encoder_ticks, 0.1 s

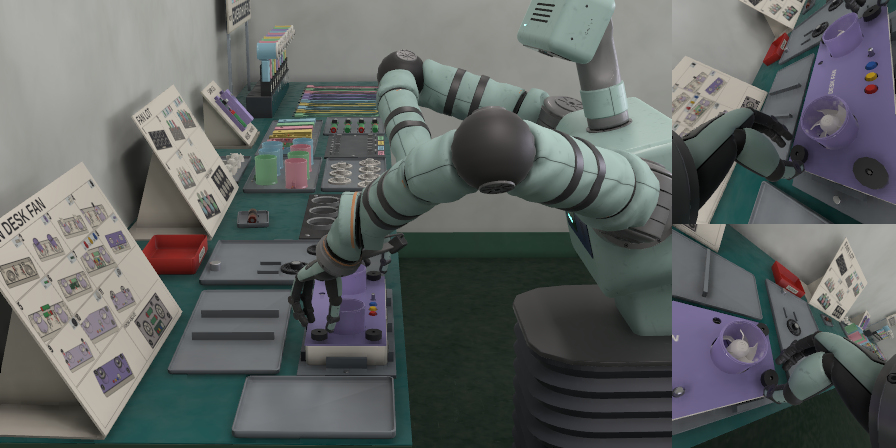R joints 117 46 -98 126 -145 120 -71, 445 -106 71, 0 0 -100, 70 -71 0, 32, tips 13 17 105, 20 61 106, 6 62 105. L joints 123 72 -118 118 81 -31 51, 527 147 70, 0 0 -100, -76 65 0, 31, tips 13 -18 104, 20 -61 105, 5 -61 105. Torso joints 152. Base. Camera 453 1460 618, 3 -96 -29, -100 -3 -1
3384,2568,931,3484,400,3413,1240,32,13,17,105,20,61,106,6,62,105,3443,2865,705,3391,2975,1698,2624,31,13,-18,104,20,-61,105,5,-61,105,152,0,0,2048

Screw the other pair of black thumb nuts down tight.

3385,2573,929,3492,394,3401,1230,31,13,17,105,20,61,106,6,62,105,3443,2865,705,3391,2975,1698,2624,31,13,-17,104,20,-61,105,5,-60,105,152,0,0,2048
